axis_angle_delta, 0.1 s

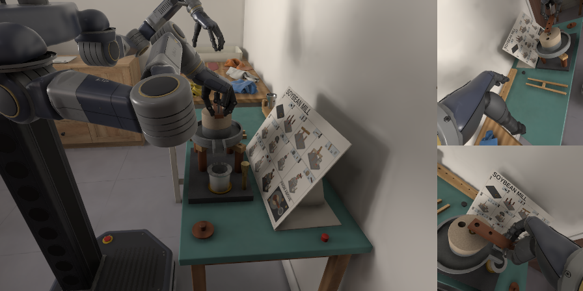R 463 -13 999, 4 4 -100, 100 1 5, 20, tips 15 29 124, 24 64 125, 6 64 125, -10 42 56, -22 42 51. L 442 447 1099, 0 0 -100, -75 66 0, 96, tips 15 17 120, 21 -108 123, 4 -111 123, -13 -111 120, -28 -108 100. Base. Camera 414 -720 1301, 6 86 -51, 100 -7 -1

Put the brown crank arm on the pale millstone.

right position: 0.1 0.0 -0.6; gripper: 0.6; thumb: 0.2 2.3 -0.9; index: -0.2 -1.3 -0.4; middle: -0.1 -1.1 -0.5; ring: 0.0 0.0 0.0; little: 0.0 0.0 0.0
left position: 0.0 0.1 0.0; rotation: -0.54 0.18 -0.82 0.1; thumb: 0.0 0.0 0.0; index: 0.0 -0.3 -0.2; middle: 0.0 0.0 0.0; ring: 0.0 0.0 0.0; little: 0.0 0.0 0.0
base: 0.0 0.0 0.0
